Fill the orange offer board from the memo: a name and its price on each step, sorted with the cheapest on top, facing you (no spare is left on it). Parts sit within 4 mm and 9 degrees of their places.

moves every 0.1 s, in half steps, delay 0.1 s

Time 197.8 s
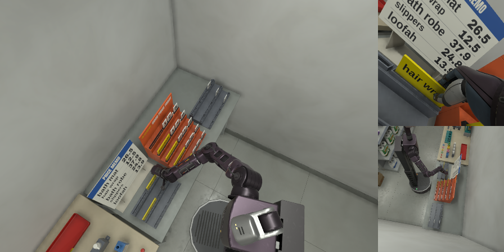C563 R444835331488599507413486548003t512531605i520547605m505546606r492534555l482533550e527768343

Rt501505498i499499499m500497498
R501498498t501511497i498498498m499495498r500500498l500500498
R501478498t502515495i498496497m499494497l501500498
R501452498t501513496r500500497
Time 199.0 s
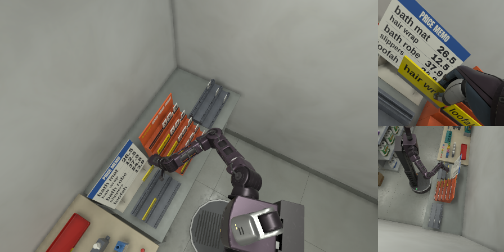C563 R445799338486599504414485549001t513532604i520546605m506545605r492534550l482533545e531752358

R523460602494500504500
R524464605494500504500r500501499l500501499
R522464604496500505500
R520466606496500505500
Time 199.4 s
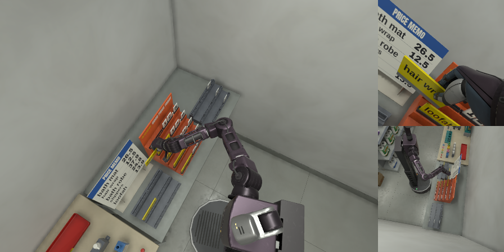C563 R450790359483599500414485549001t513532604i520546605m506545605r492534548l482534543e542741366

R517470607495500503500
R512484603495500503500r499501499l500501500
R493518584
R476552559
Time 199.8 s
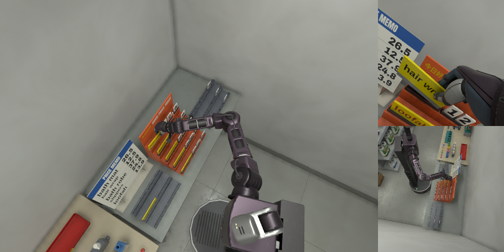C563 R453785383480598497415484550001t513532604i520546605m506545605r492535547l482535543e547733369

R473562531e458530486
R482550511
R492526499
hold
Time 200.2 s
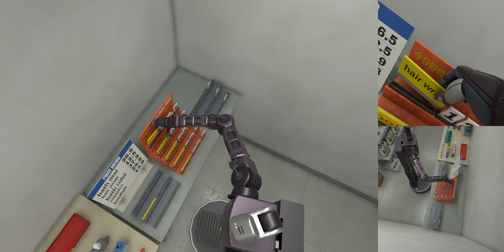C563 R448796390480598496414485550001t513532604i520546605m506545605r491535547l482535543e541738367

R501500496
hold
hold
R499502497499496497500
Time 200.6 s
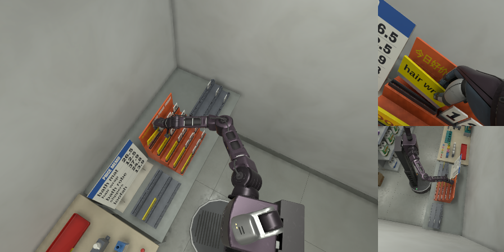C563 R448796390480598497415484550001t513532604i520546605m506545605r491535547l482535543e540739367

R497506497494490492500
R497508497495488490500
R499508497
R499508496499498497500
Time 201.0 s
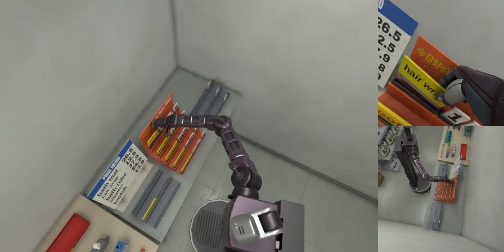C563 R448798390485599493411490545001t513532604i520546605m506545605r491535547l482535543e538738366

R501510496
R501510496
R503510499
R502510501
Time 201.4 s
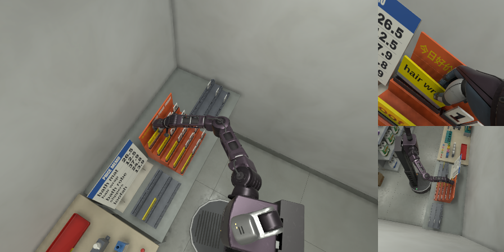C563 R448800390486599492411491544001t513532604i520546605m506545605r491535547l482535543e537739366

R504508501t500512496i500496499r500501500
R504508501
R503508499503500499500
R500508494507500498500
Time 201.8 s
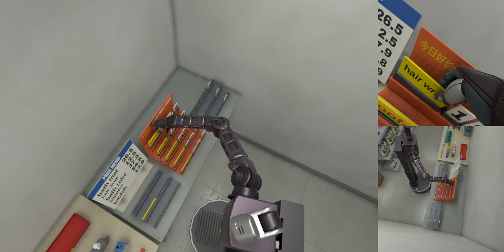C563 R448802391486599492411491545001t513532604i520546605m506545605r491536547l482535543e536740365

R497506489510500495500
R497506489511500493500
hold
R499500496
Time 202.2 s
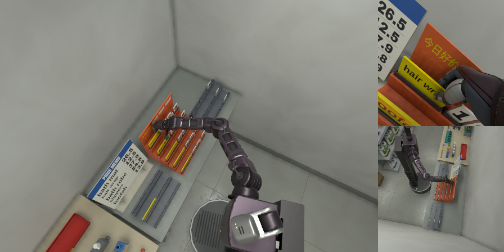C563 R448804390490599499411491544001t512532604i521546605m506545605r491536547l482536543e535741365

hold
hold
Rt500510496
R501498496t500505498i499498499m500497499
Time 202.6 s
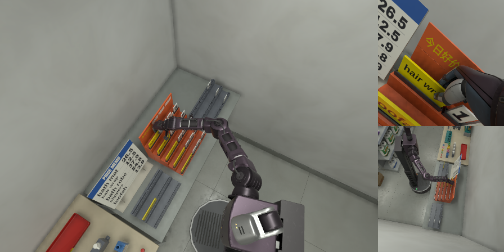C563 R448804390490599499411491544001t512532604i521546605m506545605r491536547l482536543e535741364

R501496498t500499500i500501500m500501500
R501492498t500498500i500503500m500503500
R501476496t500496500i500505500m500505500
R506460494t500488500i500512500m500513500r500500501l500500501
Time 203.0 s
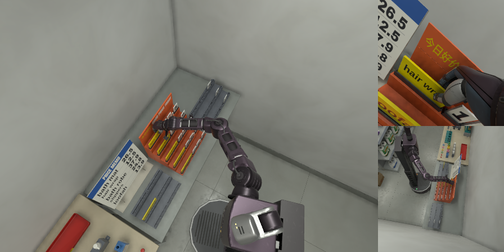C563 R448803390490599499411491544004t513530605i520547605m506547605r491536547l482536543e535741365

R525452487t500490500i500510500m500511500r500500503l501498504
R547460478r500499503l500499503
R572484467r500498506l501498504
R589508460l500499503
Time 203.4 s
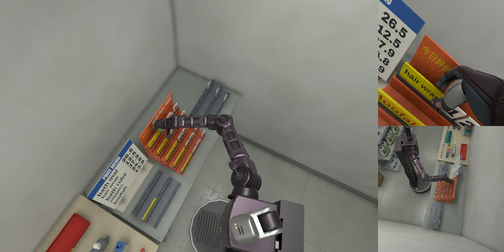C563 R452795387490599499411491544025t512521605i520558605m506558605r491536550l482534546e542736368

R599520455
R599522455r500500502
R599522455l500500501
R599522455
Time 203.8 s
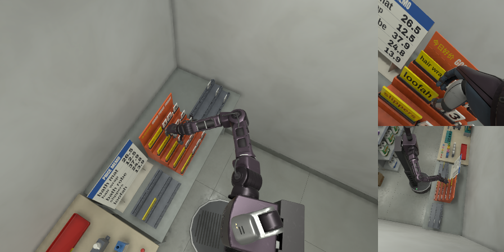C563 R474799379489599500411491544027t512520604i520559605m506559605r491534555l482533549e561726371

R599524455m499500500l501500501
R597524456
R597522456
R599522457
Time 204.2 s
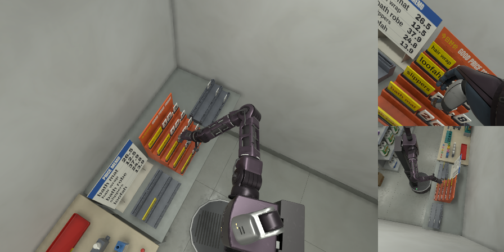C563 R494804370490599499411491544027t512520604i520559605m505559605r491534555l482533550e569715370

R598522459
R596522458
R594522458
R590522458
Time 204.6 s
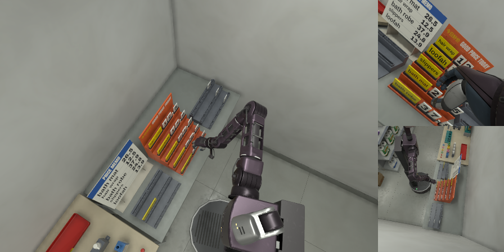C563 R512807363490599499411491544027t512520604i520559605m505559605r491534555l482533550e571710370

R575516466
R555512474
R528508484
hold
